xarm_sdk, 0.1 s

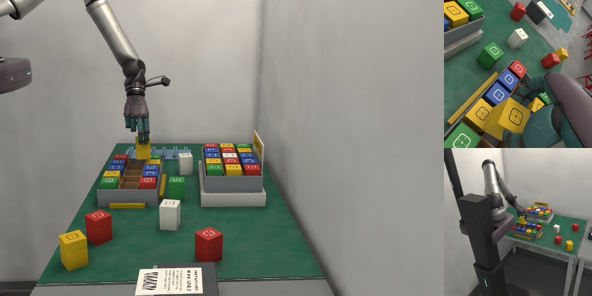R 504 63 150, 0 0 -100, 18 -98 0, 40, tips 15 19 124, 24 74 125, 6 75 125, -10 43 55, -22 42 51. Base. Camera 667 -1239 520, 7 95 -29, 100 -6 3
arm.set_servo_cartesian([504.4, 63.1, 149.8, -179.7, 0.1, 10.5])
arm.set_gripper_position(356)
arm.move_thumb(15.2, 19.4, 124.2)
arm.move_index(23.5, 74.4, 125.3)
arm.move_middle(5.9, 74.6, 125.2)
arm.move_ring(-9.7, 43.1, 55.5)
arm.move_little(-22.0, 41.8, 50.8)
base.move(0.0, 0.0, 0.0)

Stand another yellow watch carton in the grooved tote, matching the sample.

arm.set_servo_cartesian([480.7, 110.6, 149.2, -179.8, 0.1, 1.7])
arm.set_gripper_position(227)
arm.move_thumb(16.1, 31.5, 122.1)
arm.move_index(23.5, 67.5, 124.3)
arm.move_middle(5.7, 68.6, 123.8)
arm.move_ring(-9.8, 42.4, 55.6)
arm.move_little(-21.6, 41.8, 50.8)
base.move(-0.1, 0.1, 0.0)
